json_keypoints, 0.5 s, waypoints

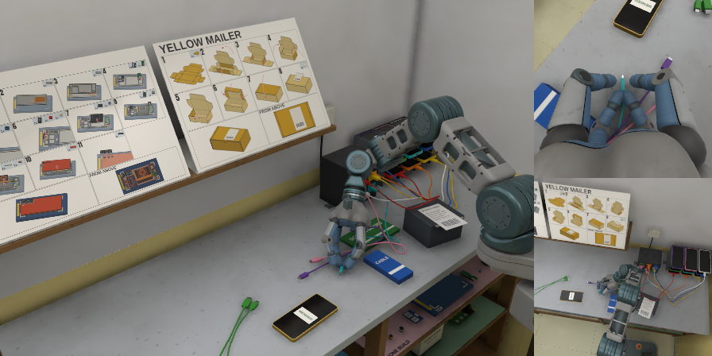R 256 -487 24, 58 34 -74, -9 -88 -47, 20, tips 0 -28 157, 28 0 157, 0 11 157, -11 0 157. Base. Camera 1111 219 854, -57 -67 -47, -76 65 -1
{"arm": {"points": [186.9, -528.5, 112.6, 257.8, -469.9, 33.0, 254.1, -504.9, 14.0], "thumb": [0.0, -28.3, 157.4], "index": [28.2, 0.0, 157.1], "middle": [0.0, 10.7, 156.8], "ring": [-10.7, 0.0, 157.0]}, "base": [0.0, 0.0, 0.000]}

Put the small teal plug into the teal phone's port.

{"arm": {"points": [187.0, -528.2, 118.6, 257.1, -477.5, 34.7, 255.2, -496.5, 24.4], "thumb": [0.0, -28.4, 157.4], "index": [28.2, 0.0, 156.9], "middle": [0.0, 0.7, 153.8], "ring": [-2.6, 1.0, 152.8]}}
